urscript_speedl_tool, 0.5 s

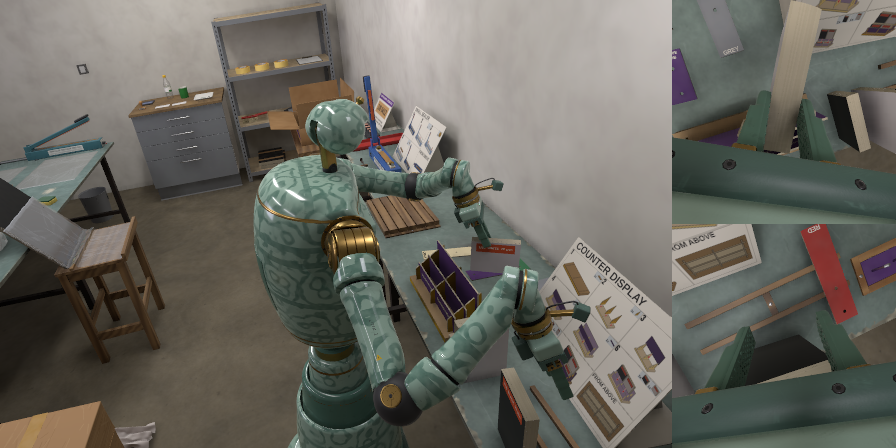R 329 730 622, 35 92 -21, -4 -21 -98, 60. L 326 701 1091, 36 92 -18, -31 -6 -95, 26. Base. Camera 933, -6 48 87, 99 13 0

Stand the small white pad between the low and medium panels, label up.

speedl(in_tool([0.000, 0.000, 0.000, 0.00, 0.00, 0.00]), a=5) # right
rq_move(116) # right
speedl(in_tool([-0.089, 0.043, -0.135, -0.18, -0.06, 1.04]), a=5) # left
rq_move(209) # left
set_base([0.000, 0.000, 0.000])
